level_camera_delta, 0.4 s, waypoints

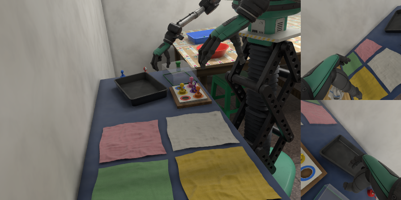R 12 483 1386, 0 100 1, -92 0 -39, 54, tips 15 13 125, 24 81 126, 6 82 126, -10 40 66, -21 39 60. L 187 259 733, -1 100 1, 100 1 -6, 96, tips 15 12 123, 21 -106 124, 4 -106 125, -13 -107 122, -28 -104 102. Base. Camera 608, -5 44 90, 99 11 0

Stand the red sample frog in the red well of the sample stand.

R418503646500554502501t500500500i500500500m500500500r500500499l499500500 L500500500 B500500500
